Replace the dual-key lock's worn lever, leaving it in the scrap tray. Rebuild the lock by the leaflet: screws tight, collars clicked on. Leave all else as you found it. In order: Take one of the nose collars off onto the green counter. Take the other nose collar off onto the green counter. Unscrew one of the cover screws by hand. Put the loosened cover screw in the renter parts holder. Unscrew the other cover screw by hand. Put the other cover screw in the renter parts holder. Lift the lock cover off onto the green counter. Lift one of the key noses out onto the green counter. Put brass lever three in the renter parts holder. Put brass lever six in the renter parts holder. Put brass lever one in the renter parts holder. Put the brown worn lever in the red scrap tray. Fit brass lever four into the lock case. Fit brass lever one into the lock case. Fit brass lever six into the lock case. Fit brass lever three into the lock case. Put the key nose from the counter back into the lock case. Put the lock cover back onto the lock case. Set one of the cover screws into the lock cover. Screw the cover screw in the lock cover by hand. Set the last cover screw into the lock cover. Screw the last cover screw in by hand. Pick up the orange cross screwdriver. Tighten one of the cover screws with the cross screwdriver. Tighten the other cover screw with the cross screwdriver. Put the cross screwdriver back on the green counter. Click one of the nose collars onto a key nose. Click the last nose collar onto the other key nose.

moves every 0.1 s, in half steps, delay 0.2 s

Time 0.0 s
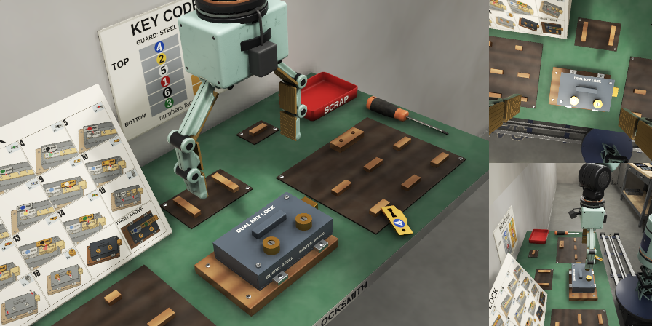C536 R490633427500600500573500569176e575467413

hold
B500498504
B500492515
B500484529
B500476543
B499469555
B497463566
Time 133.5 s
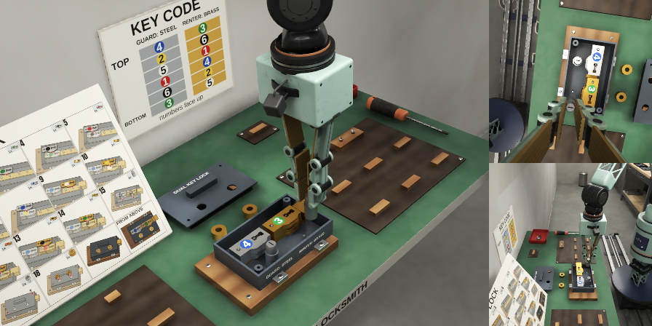C536 R512660440502600501431501572016e594493432

R500518500
R500510500
hold
hold
hold
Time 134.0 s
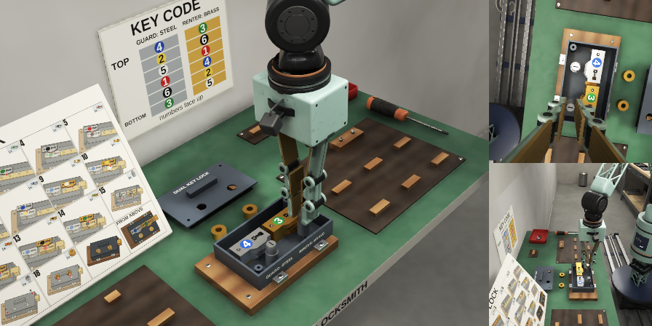C536 R511665439500600500431500572016e592495432

R500510500
R500518500
R500524500
R502520500
hold
R500504500
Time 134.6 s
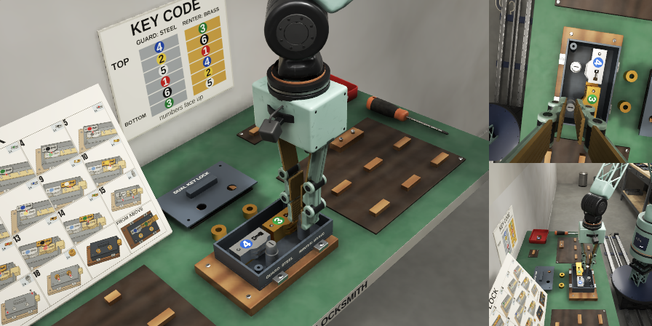C536 R511668439501600500431500572016e590497432

hold
hold
R500500500
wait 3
R500500500500500500511
hold
hold
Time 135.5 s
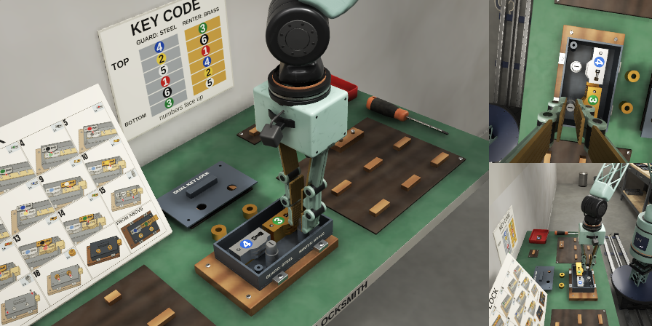C536 R511669439500600500431500572016e590497432

hold
hold
R500486500
R498470500
R489464509
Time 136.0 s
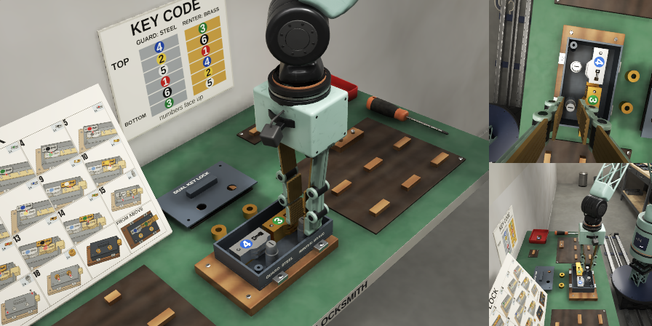C536 R511669439500600500431500572028e590496432

R473472523500500500504
R449482546
R431490562
R418498572
R416502572
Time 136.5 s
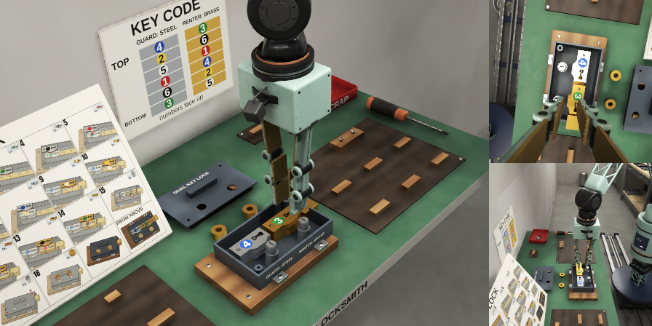C536 R502662447500600500431500572028e589498437

R416502574
R418502574
R418502574
R416504574
R419518570
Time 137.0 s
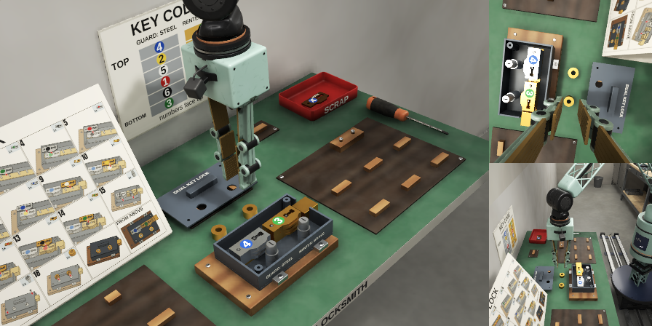C536 R480661466502600499431502572032e576513448

R429532563
R449546544
R471552526
R489542509
R496522502
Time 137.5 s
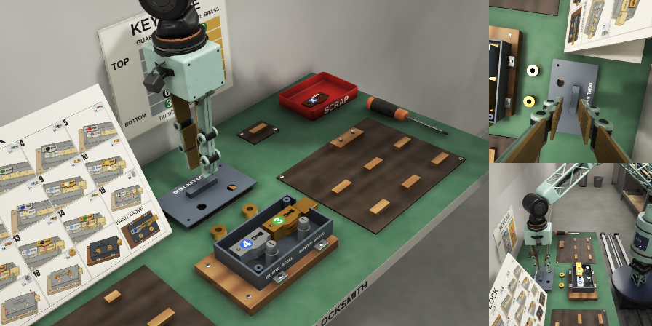C536 R465670480502600499431502572032e565531456

R500506500
hold
hold
hold
R500510500
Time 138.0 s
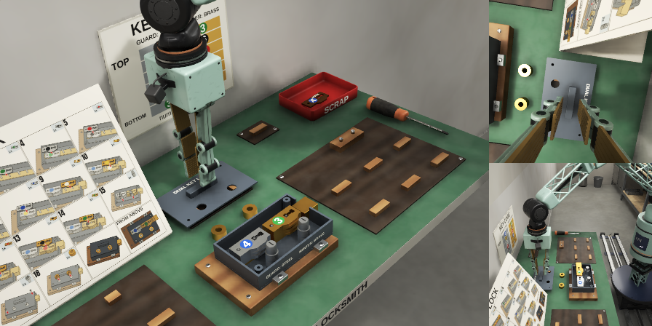C536 R464673481500600500431500572032e565532456

R500522500
R498530500
R498526500
R498518500
R500510500
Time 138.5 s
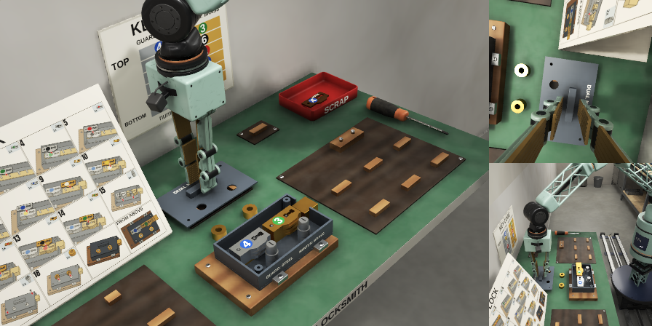C536 R464678481500600500431500572032e563534456

R500504500
hold
hold
R500500500500500500468
hold
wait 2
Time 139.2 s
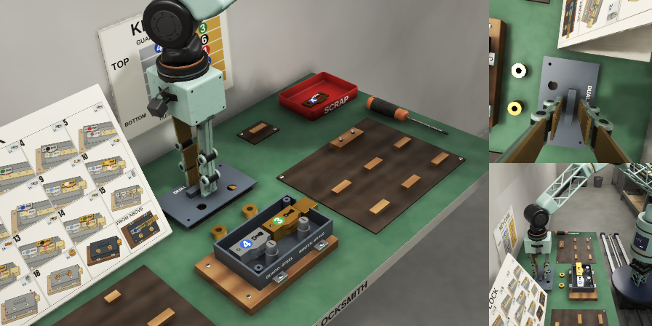C536 R464679481500600500431500572032e563535456

hold
hold
R500492500
R500480500
R500458500
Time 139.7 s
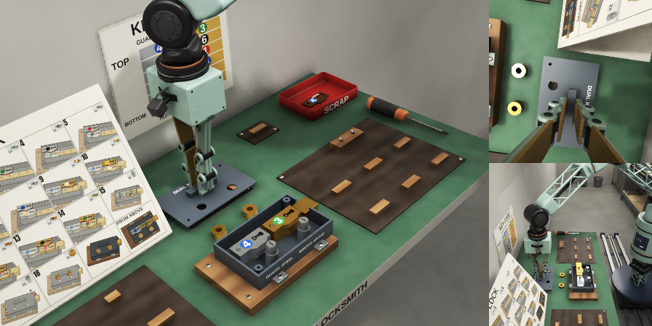C536 R464679481500600500431500572015e563535456

R500436500
R505424493
R514426482
R530442462
R547460440
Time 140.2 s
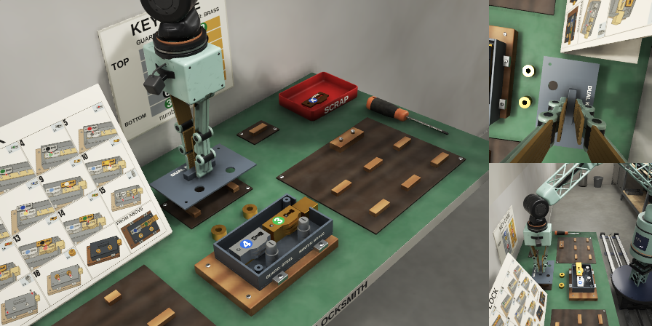C536 R465665479499600500431499572015e568526455

R559478423
R565488416
R567494416
R567498416
R567498416
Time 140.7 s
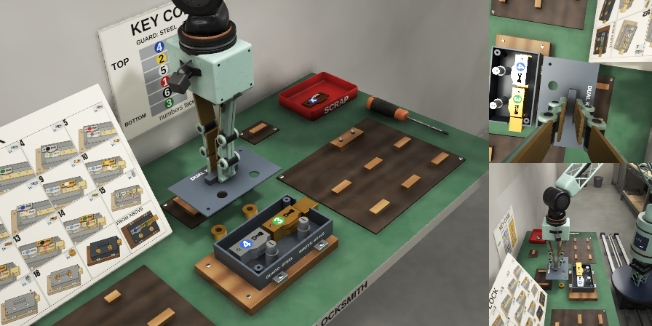C536 R480659460498600502431498572015e579509443

R565500418
R558506429
R542514447
R523516469
R509512487
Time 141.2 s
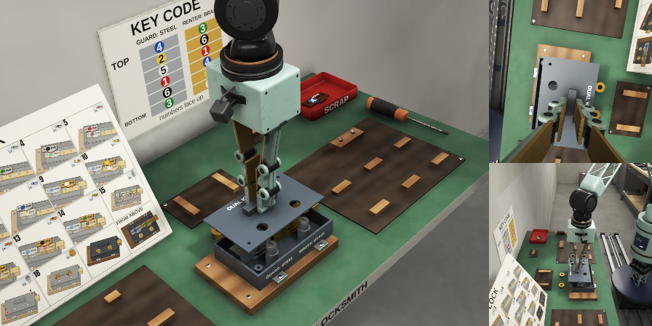C536 R496661440498600502431498572015e586500432

R502506498
hold
hold
hold
R500504500
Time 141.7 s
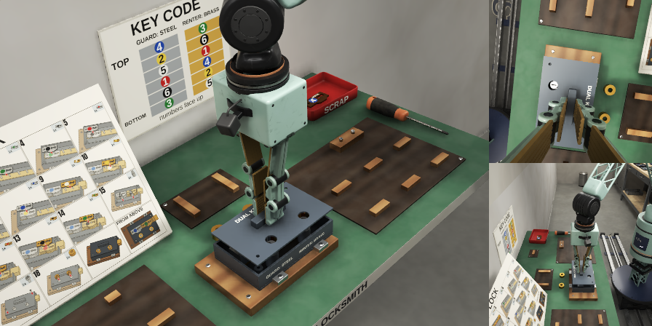C536 R497663439500600500431500572015e585501432

R500512500
R500518500
R500516500
R500516500
R500514500
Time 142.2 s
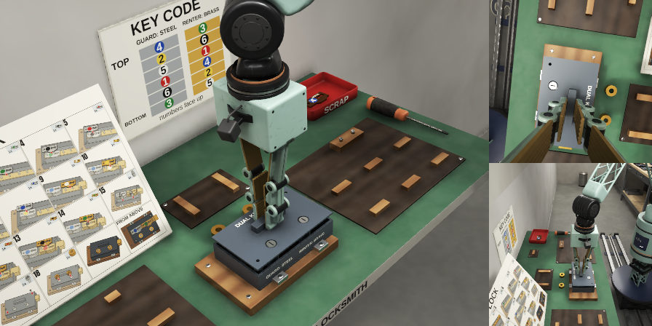C536 R497666439500600500431500572015e584502432

R500508500
hold
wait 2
R500500500500500500517
hold
hold
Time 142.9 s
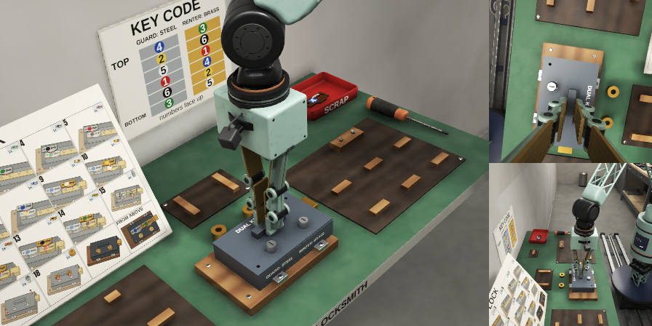C536 R497669439500600500431500572015e582504432

hold
hold
hold
R502490500
R500474500
R505464509
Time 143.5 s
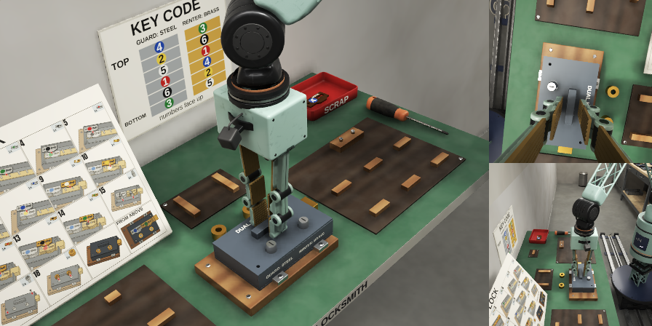C536 R497669439500600500431500572032e583504432

R515470528
R529480555500500500485
R541488578
R549494595500498498500
R552498599500498498500
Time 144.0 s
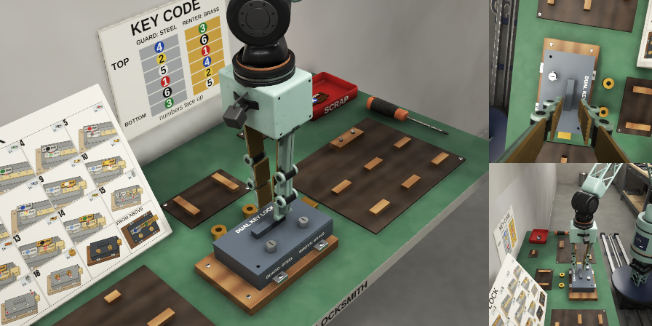C536 R501662447499600501431499572032e589498438

R554498598
R554500598
R552502599
R552500599502498498500
R554500598
